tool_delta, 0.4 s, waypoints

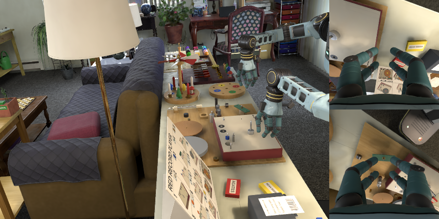R 375 590 1520, 1 100 0, 48 0 -88, 25, tips 18 -20 131, 19 21 131, -19 20 131, -19 -20 131. L 336 613 1049, -19 98 -4, 21 0 -98, 24, tips 19 20 131, 19 -20 131, -19 -20 131, -19 20 131. Base. Camera 772, -4 42 91, 100 10 0

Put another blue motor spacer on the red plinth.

R500500499500500500501t500500500i500500500m500500500r500501500 L488497508494498470501t500500500i500500500m500500500r500500500 B500500500
